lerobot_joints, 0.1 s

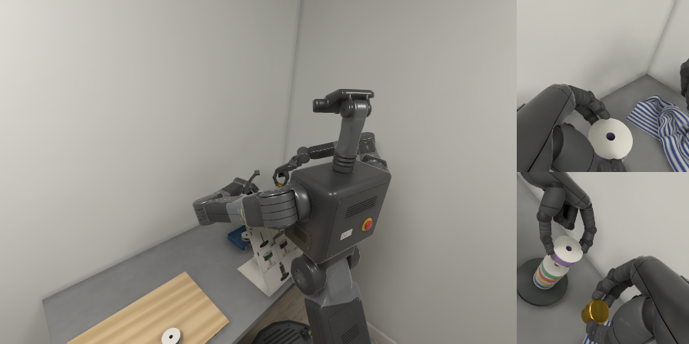R joints 103 52 -119 102 78 -35 25, 512 -210 220, 0 0 -100, 85 53 0, 23, tips 16 27 124, 24 65 126, 6 65 125, -11 43 56, -22 42 51. L joints 63 20 -81 77 59 -28 64, 552 -90 167, -12 -69 -72, -98 19 -3, 46, tips 15 -17 124, 24 -79 125, 6 -76 125, -10 -42 56, -22 -42 51. Torso joints 397. Base. Camera -401 576 828, 75 -52 -41, -54 -84 6
{"right_j1.pos": 103.2, "right_j2.pos": 52.5, "right_j3.pos": -119.1, "right_j4.pos": 102.3, "right_j5.pos": 78.3, "right_j6.pos": -35.2, "right_j7.pos": 25.2, "right_grip.pos": 24, "right_thumb_x.pos": 15.7, "right_thumb_y.pos": 26.8, "right_thumb_z.pos": 123.9, "right_index_x.pos": 24.3, "right_index_y.pos": 65.4, "right_index_z.pos": 125.7, "right_middle_x.pos": 6.4, "right_middle_y.pos": 64.8, "right_middle_z.pos": 125.3, "right_ring_x.pos": -10.5, "right_ring_y.pos": 43.1, "right_ring_z.pos": 56.2, "right_little_x.pos": -22.1, "right_little_y.pos": 41.7, "right_little_z.pos": 50.6, "left_j1.pos": 62.6, "left_j2.pos": 19.8, "left_j3.pos": -80.7, "left_j4.pos": 76.9, "left_j5.pos": 59.2, "left_j6.pos": -27.7, "left_j7.pos": 64.0, "left_grip.pos": 48, "left_thumb_x.pos": 15.1, "left_thumb_y.pos": -16.8, "left_thumb_z.pos": 124.1, "left_index_x.pos": 24.0, "left_index_y.pos": -79.1, "left_index_z.pos": 125.3, "left_middle_x.pos": 6.3, "left_middle_y.pos": -76.0, "left_middle_z.pos": 124.7, "left_ring_x.pos": -10.4, "left_ring_y.pos": -42.1, "left_ring_z.pos": 56.2, "left_little_x.pos": -22.0, "left_little_y.pos": -42.1, "left_little_z.pos": 50.7, "t1.pos": 396.8, "forward.pos": 0.0, "left.pos": 0.0, "turn_left.pos": 0.0}

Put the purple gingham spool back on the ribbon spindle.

{"right_j1.pos": 103.2, "right_j2.pos": 52.5, "right_j3.pos": -119.0, "right_j4.pos": 102.3, "right_j5.pos": 78.3, "right_j6.pos": -35.2, "right_j7.pos": 25.2, "right_grip.pos": 9, "right_thumb_x.pos": 16.9, "right_thumb_y.pos": 41.8, "right_thumb_z.pos": 119.9, "right_index_x.pos": 22.5, "right_index_y.pos": 56.4, "right_index_z.pos": 123.3, "right_middle_x.pos": 6.1, "right_middle_y.pos": 58.2, "right_middle_z.pos": 123.0, "right_ring_x.pos": -10.7, "right_ring_y.pos": 43.3, "right_ring_z.pos": 56.1, "right_little_x.pos": -21.7, "right_little_y.pos": 41.7, "right_little_z.pos": 50.5, "left_j1.pos": 61.4, "left_j2.pos": 19.5, "left_j3.pos": -80.8, "left_j4.pos": 76.0, "left_j5.pos": 57.8, "left_j6.pos": -26.5, "left_j7.pos": 63.8, "left_grip.pos": 32, "left_thumb_x.pos": 15.9, "left_thumb_y.pos": -27.3, "left_thumb_z.pos": 122.5, "left_index_x.pos": 23.4, "left_index_y.pos": -72.4, "left_index_z.pos": 124.7, "left_middle_x.pos": 6.2, "left_middle_y.pos": -71.0, "left_middle_z.pos": 123.7, "left_ring_x.pos": -10.6, "left_ring_y.pos": -42.3, "left_ring_z.pos": 56.1, "left_little_x.pos": -21.7, "left_little_y.pos": -42.1, "left_little_z.pos": 50.5, "t1.pos": 396.8, "forward.pos": 0.0, "left.pos": 0.0, "turn_left.pos": 0.0}
